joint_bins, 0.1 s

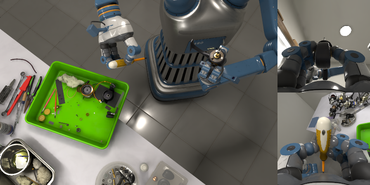R joints 4 -15 -31 120 56 31 38, 419 -408 362, 89 15 -43, -20 -73 -66, 14, tips 0 -19 107, 16 19 109, -15 16 109. L joints 18 104 65 93 74 81 -42, 438 -138 324, 8 -21 97, -75 63 20, 22, tips 0 23 115, 15 -22 117, -15 -23 117. Torso joints 85. Camera 687 -402 901, -31 4 -95, 14 99 0

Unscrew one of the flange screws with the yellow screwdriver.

115 121 122 134 146 129 102 1 128 128 128 128 128 128 128 128 128 129 128 128 130 128 129 88 16 128 128 128 128 128 128 128 128 128 128
